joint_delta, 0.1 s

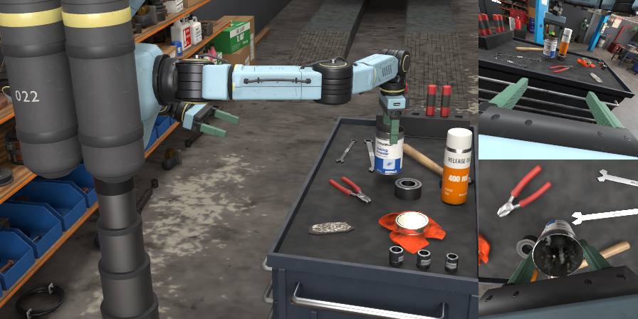R joints 75 84 -77 63 -90 87 -126, 346 -693 1049, 0 0 -100, 97 26 0, 77. L joints 43 7 -71 103 68 -34 158, 305 -232 1064, -6 -96 -26, -100 6 0, 110. Torso joints 384. Camera -1416 -724 1709, 89 24 -39, 24 -97 -4

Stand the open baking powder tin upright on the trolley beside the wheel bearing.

R474492489488512465495490 L500501500500501500499500
